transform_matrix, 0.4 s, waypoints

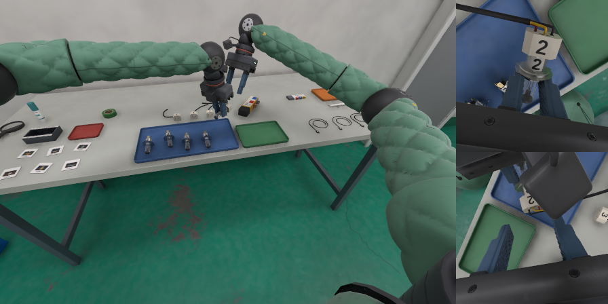R 823 -231 188, -25 36 -90, 82 58 0, 50. L 775 -165 121, 10 -15 -98, -77 -64 1, 19. Camera 146 -25 502, 71 -19 -68, -26 -97 0
right matrix: -0.520 0.817 -0.250 0.823 0.734 0.577 0.359 -0.231 0.437 0.003 -0.899 0.188; gripper: 0.050
left matrix: 0.632 -0.768 0.104 0.775 -0.754 -0.640 -0.147 -0.165 0.180 0.015 -0.984 0.121; gripper: 0.019

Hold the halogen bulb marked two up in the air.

right matrix: -0.520 0.817 -0.249 0.845 0.734 0.577 0.359 -0.266 0.437 0.004 -0.900 0.215
left matrix: 0.817 -0.576 -0.023 0.768 -0.576 -0.817 -0.010 -0.166 -0.013 0.022 -1.000 0.102; gripper: 0.000
